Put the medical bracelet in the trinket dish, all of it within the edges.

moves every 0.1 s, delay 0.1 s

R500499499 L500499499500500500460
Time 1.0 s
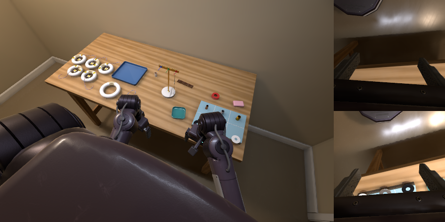C557 R533659305500600500417500556110e546625218 L465666329500600500417500556110e444621242

L502497503501500500460
L506494509502499499460
L512490520505498497460
R501500498 L517484532507498496460
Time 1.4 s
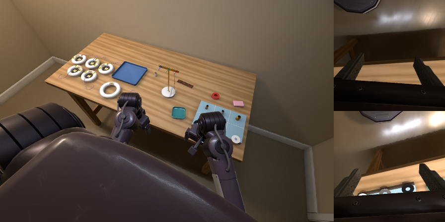C557 R533659306500600500417500556110e546625218 L467664333501600502416500555086e445621244

L521481539509498495461
L523480543510498495500
L523479544510497495500
L523479544510497495500
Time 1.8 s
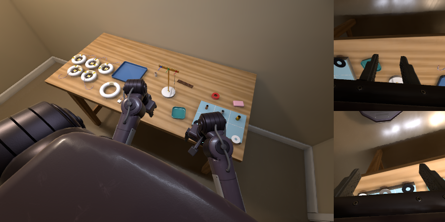C557 R533659305500600500417500556110e546625218 L476656351508598516415499552040e451625255

L523481544510497495500
L524482545510497494500
L524482545510498494500
L524484545510498495500
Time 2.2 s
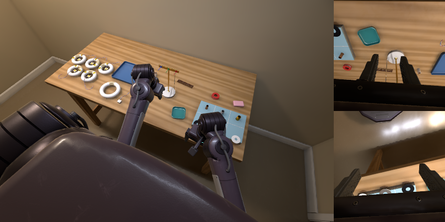C557 R533659305500600500417500556110e546625218 L487648372516594530412499548040e458626270

L523487546510497495500
L523489547510497495500
L522492543510497495500
L520497538509498495500
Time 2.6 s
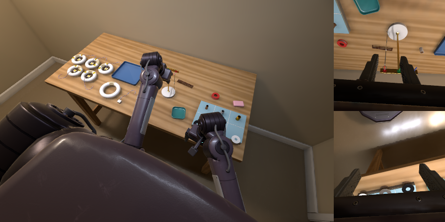C557 R533659305500600500417500556110e545625217 L497643393521587544410499544040e467623283

L515501528507498496500
L510502517505499498500
L504502507
L501500501501500499500
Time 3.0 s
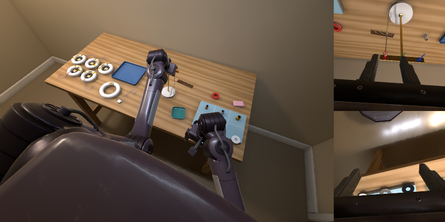C558 R533659305500600500417500556110e545625217 L502644404524582552409500542040e473620289

hold
hold
hold
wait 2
L500498497
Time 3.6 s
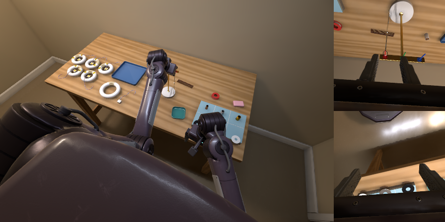C557 R533659305500600500417500556110e545625217 L503644405525582552409500542040e474620289

hold
hold
hold
L506508506
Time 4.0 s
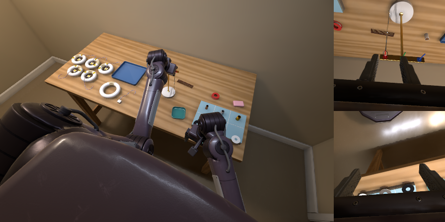C557 R533659305500600500417500556110e545625217 L503643404525582552409500542040e474620289

L511517515500499501500
L515523522
L517524524
L513519517
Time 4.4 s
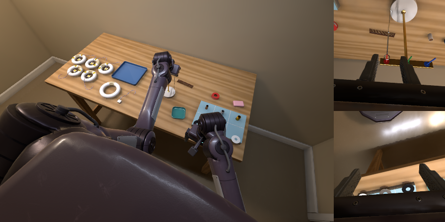C557 R533659305500600500417500556110e545625218 L508652412523582552409500541040e475617294

L507510509
L503503503
hold
hold
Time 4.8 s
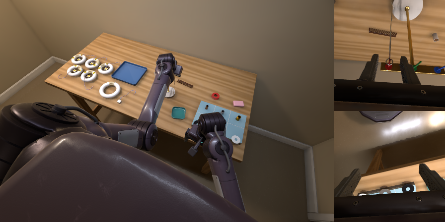C558 R533659305500600500417500556110e545625217 L511657417523582552409500541040e477614299

hold
L501499499500499500496
hold
L500499498
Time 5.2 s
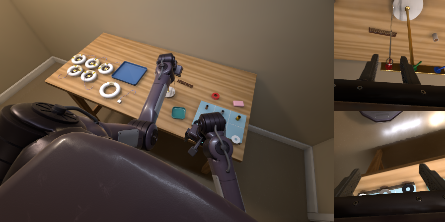C558 R533659305500600500417500556110e545625217 L511657417523582552409500541040e477614299

hold
L500499498500500500496
hold
L500498498500500500496
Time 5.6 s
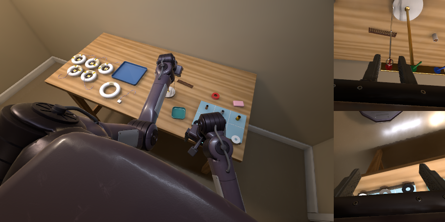C558 R533659305500600500417500556110e545625217 L511657417523582552409500541032e477614299

hold
L500499498501500500496
hold
L500499498500500500496
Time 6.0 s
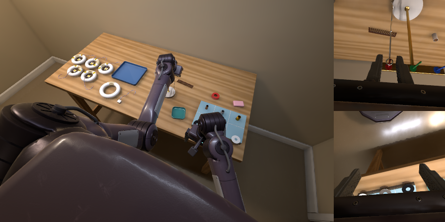C558 R533659305500600500417500556110e545625217 L511657416523582553409500541024e477614299

hold
L500499499500500500496
hold
L500498499500500500496
